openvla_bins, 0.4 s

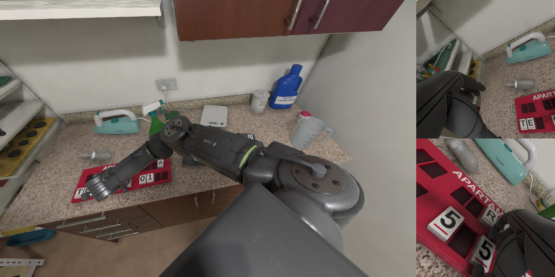R -359 198 620, 0 67 74, -25 -72 65, 28, tips 13 12 91, 13 67 91, 5 38 53, -9 35 47, -18 35 43. L -449 16 291, 0 67 74, 66 56 -50, 81, tips 13 10 103, 18 -89 104, 3 -90 105, -11 -90 102, -24 -88 86. Base. Head -41 48. Camera 1524, 0 -67 -75

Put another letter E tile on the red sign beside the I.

154 110 119 128 114 113 101 128 127 128 128 129 128 128 127 134 128 127 133 128 126 131 128 128 128 128 128 128 255 128 128 128 128 128 128 128 128 128 128 128 128 128 128 128 128 128 128 128 128
